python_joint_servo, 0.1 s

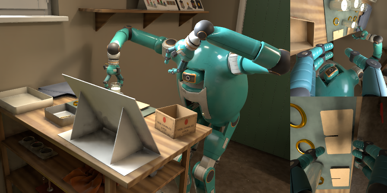R joints 90 101 -73 122 -82 77 32, 407 -363 72, 1 0 -100, -98 -18 -1, 60, tips 0 -39 137, 12 38 139, -12 38 139. L joints 101 82 -50 107 -44 73 -31, 442 116 302, -5 -71 -70, 12 -70 71, 26, tips 0 23 145, 12 -21 147, -12 -21 147. Torso joints 417. Base. Camera 1279 912 546, -63 -71 -32, -76 65 4
right.servo_j([1.574, 1.762, -1.267, 2.123, -1.439, 1.342, 0.557])
right.gripper.move(0.060)
right.move_thumb(0.000, -0.039, 0.137)
right.move_index(0.012, 0.038, 0.139)
right.move_middle(-0.012, 0.038, 0.139)
left.servo_j([1.765, 1.436, -0.871, 1.875, -0.774, 1.267, -0.534])
left.gripper.move(0.026)
left.move_thumb(0.000, 0.023, 0.145)
left.move_index(0.012, -0.021, 0.147)
left.move_middle(-0.012, -0.021, 0.147)
torso.move(0.417)
base.move(0.000, 0.000, 0.000)

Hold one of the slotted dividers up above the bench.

right.servo_j([1.564, 1.757, -1.272, 2.117, -1.442, 1.332, 0.566])
right.gripper.move(0.059)
